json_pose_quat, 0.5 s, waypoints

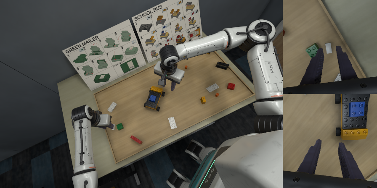R 456 -263 116, 0 0 -100, 100 9 0, 40. L 608 100 73, 0 0 -100, 79 61 0, 30. Base. Camera 270 26 811, 37 -22 -90, -78 -60 -17
{"right": {"position": [0.456, -0.263, 0.116], "rotation": [0.001, 0.675, 0.738, 0.000], "gripper": 0.040}, "left": {"position": [0.608, 0.100, 0.073], "rotation": [0.000, -0.439, -0.898, 0.001], "gripper": 0.030}, "base": [0.000, 0.000, 0.000]}

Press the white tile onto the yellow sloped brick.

{"left": {"position": [0.608, 0.100, 0.048], "rotation": [-0.001, -0.439, -0.899, 0.000]}}
